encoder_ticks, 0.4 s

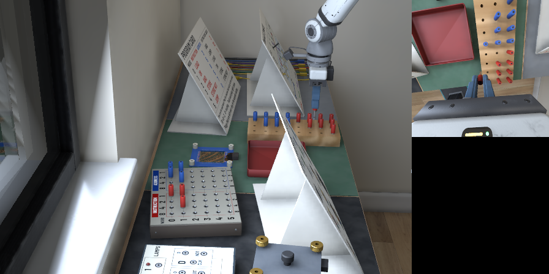R joints 56 37 106 0 37 -48, 352 -434 143, 0 -1 -100, -14 -99 1, 12. Torso joints 512. Base. Camera 703 1344 880, -1 -90 -43, -100 2 0
2685,2464,3260,2044,2464,1504,12,512,0,0,2048

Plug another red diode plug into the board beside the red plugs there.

2555,2457,3239,2054,2492,1655,0,512,0,0,2048
